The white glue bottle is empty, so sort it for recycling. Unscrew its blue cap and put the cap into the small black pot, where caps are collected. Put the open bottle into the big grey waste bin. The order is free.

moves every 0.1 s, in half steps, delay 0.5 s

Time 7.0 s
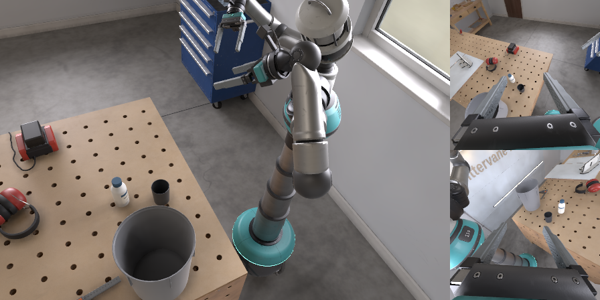C549 R514673516484550415416538538080e573688581 L512638430431560542554504584080e562652360

hold
R500504500 L500504500
R500512500e500512500 L500512500e500512500
R500522500e498524500 L500522500e504522499
R500532500e498534500 L500532500e504532501
R500540500e498542500 L500542500e502540500
R500550500e502548500 L500550500e494552500
R500558500e506550500 L500556500e480562501
R498552500e504546499 L500552500e488554501
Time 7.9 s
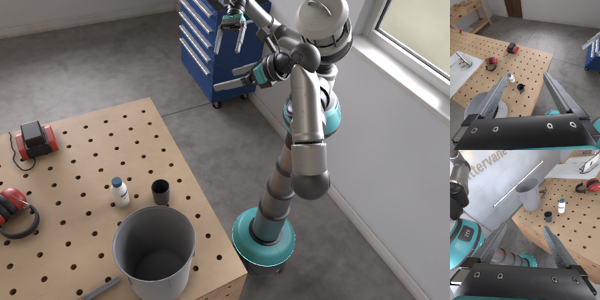C549 R514676516484550415416538538080e573691581 L512641430431560542554504584080e561654360

R498540500e500540500 L500540500e502540500
R502540500e500540500 L500540500e500540500
R502540500e500542500 L500542500e502540500
R498540500e500540500 L500540500e502540500
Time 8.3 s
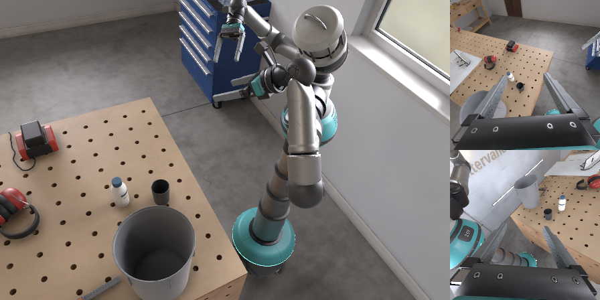C549 R514687516484549415416538538080e574701581 L512652430431560542554504584080e559666360

R500540500e500540500 L500540498e498542500
R500542500e500542500 L500542500e498544500
R500542500e500542500 L500542500e504540499
R500540500e500540500 L500540500e502540500
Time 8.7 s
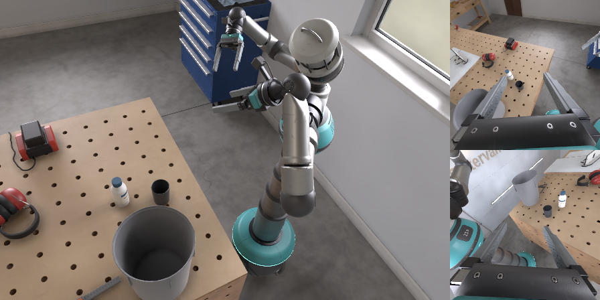C549 R514698516484549415416538538080e574710581 L512662430431560542554504584080e559675360

R500538500e498540500 L502538500e502538500
R500542500e500542500 L500542500e502542500
R500542500e500542500 L500542500e502540500
R500540500e500540500 L500540500e500540500
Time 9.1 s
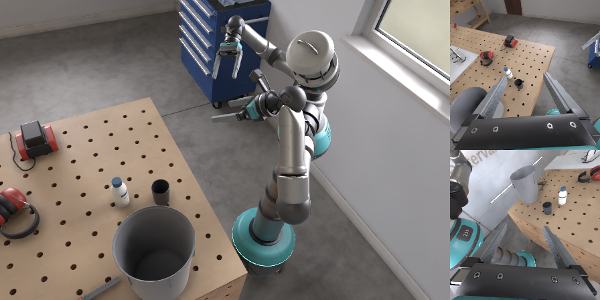C549 R514706516484549415416538538080e574719581 L511671430431560542554504584080e559685360

R500538500e500540500 L500540500e502538500
R500534500e498536499 L500534500e510532500
R500524500e494530500 L500524500e522518499
R500510500e494516500 L500512500e515508500
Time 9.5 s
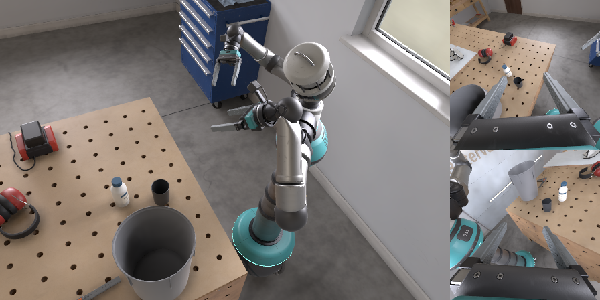C549 R514716516484549415416538538080e574728581 L512681430431560542554504584080e559694360

hold
hold
hold
hold
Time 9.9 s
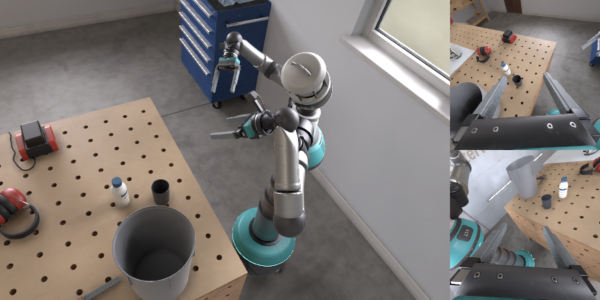C549 R514722516484549415416539538080e574736581 L512687430431560542554504584080e561700360

R500502498
R498502490501504496500 L492506500
R494502477501512489478 L480514501
R487502456505522480500 L459526502
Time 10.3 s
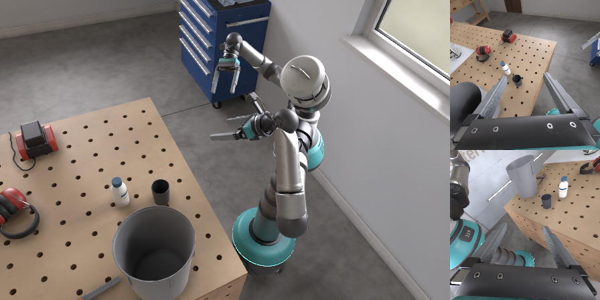C549 R514722516484549415416538538080e573737581 L512687430431560542554504584080e562700360

R482502436507532469500 L441538504500498500500
R478502419505542462500 L425548506
R475502407504548458500 L417556506500498502500
R472502404503552456500 L411558506502498501500
R473502402503554456500 L410558504502496501500
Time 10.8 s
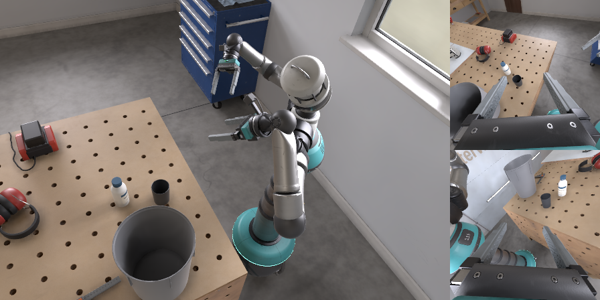C549 R513722512481551416421543544072e571735580 L508689430431560542554504584080e557704360

R478500403502556458500 L415556505
R476500403500558461500 L415558505500498502500
R475502407500558461500 L416562502501498504500
R478502413499556463500 L423568499501496504500
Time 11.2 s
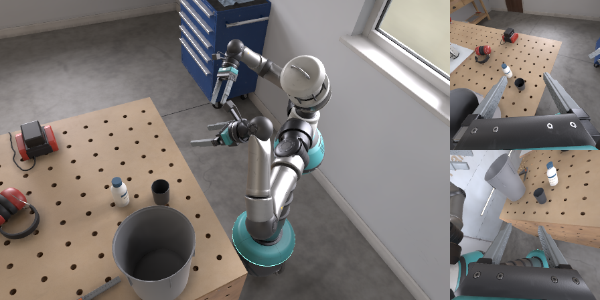C549 R508723494473562426454559566058e558727575 L492700432431559542553503585080e536721368

R484500428497546472500 L435574494503498503500
R489500447497534480500 L440580492503498505500e517572520
R493500471499522488500 L446586489504498507500
R495500489499510494500 L448588488504498507500
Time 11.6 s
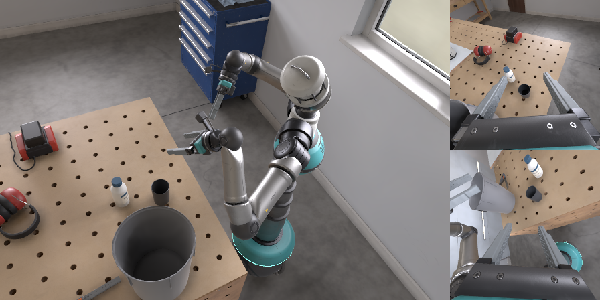C549 R502723473466572440504565576058e541715560 L472712433430558541552502586080e533733373

R499498496 L450588488503498505500
R500500500 L450590488503498505500
R500500500 L450590488503498505500
L451588487504498507500
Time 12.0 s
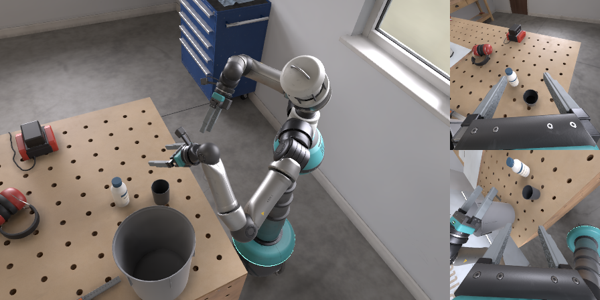C549 R499723458464579451541561568058e533707546 L456731431427554541550501587080e537748377

L450588488504498507500
L451588485503498505500
L456578488501498506500
L463564491501498504500e495522528
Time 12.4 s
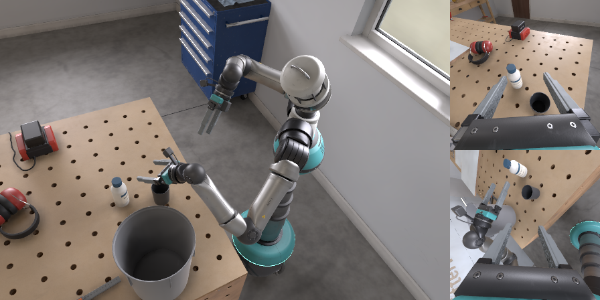C549 R499723457464579451542561567058e533707546 L444751428424550542549500587080e542759381

L474544494502498501500
L484526496
L493512498500500502500
hold
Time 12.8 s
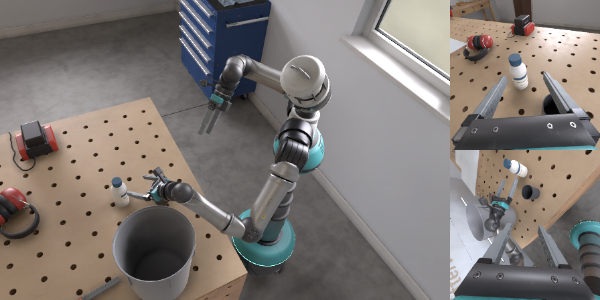C549 R499723457464579451542561567058e533707546 L433770426422545542548500588080e543765387

hold
hold
L492504502
L483508506
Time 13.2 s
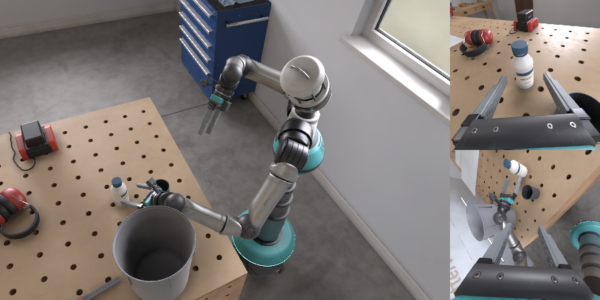C549 R499723457464579451542561567058e533707546 L429776425421544543547500588080e542767390

L468514514
L455520519
L450522523
L450522523
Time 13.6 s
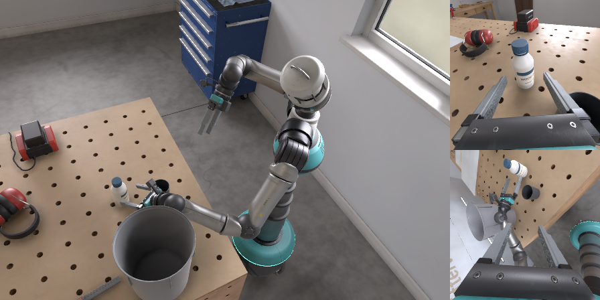C549 R499723457464579451542561567058e533707546 L428777425421544542547500588080e541767391

L455520519
L465518517498500500470
L476512510
L487506505
